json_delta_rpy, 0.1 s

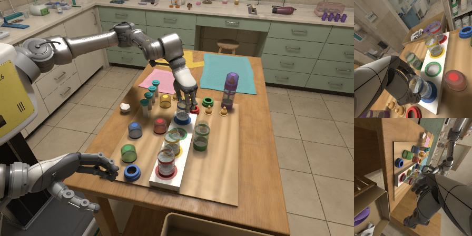R 619 -149 1052, 90 10 -42, -18 97 -16, 78, tips 11 4 134, 25 98 136, 6 98 135, -11 99 131. L 665 327 977, 4 4 -100, -80 60 -1, 46, tips 13 -18 134, 26 -81 135, 7 -80 135, -11 -46 61. Base. Camera 858 -357 1499, -24 73 -64, 94 33 2

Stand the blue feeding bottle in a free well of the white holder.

{"left": {"position": {"x": -0.1, "y": -0.1, "z": -2.3}, "grip": 0.30}}
